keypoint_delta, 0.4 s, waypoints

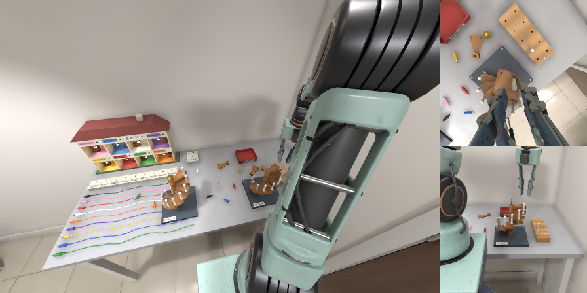R 288 475 455, 0 100 0, 97 0 -25, 24. Base. Camera 729, 0 67 74, 100 0 0

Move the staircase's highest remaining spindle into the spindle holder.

R500527500 B500500500
